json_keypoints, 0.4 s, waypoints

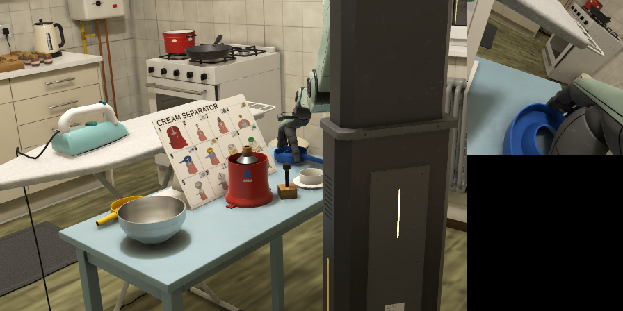R 785 -67 31, 0 0 -100, 100 9 0, 115, tips 19 -15 147, 27 128 148, 5 124 150, -16 120 145. Base. Camera -1189 544 723, 93 -19 -32, -22 -98 -5
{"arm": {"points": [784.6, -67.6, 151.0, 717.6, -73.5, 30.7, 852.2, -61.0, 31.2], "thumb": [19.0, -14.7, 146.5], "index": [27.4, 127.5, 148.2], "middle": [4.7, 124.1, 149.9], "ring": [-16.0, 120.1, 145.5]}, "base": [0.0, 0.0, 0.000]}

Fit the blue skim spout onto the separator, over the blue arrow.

{"arm": {"points": [680.5, -35.3, 268.0, 617.5, -29.4, 148.1, 743.2, -41.9, 148.0], "thumb": [19.1, 1.3, 150.2], "index": [27.1, 117.3, 150.9], "middle": [5.7, 118.1, 150.8], "ring": [-16.0, 120.3, 145.4]}}
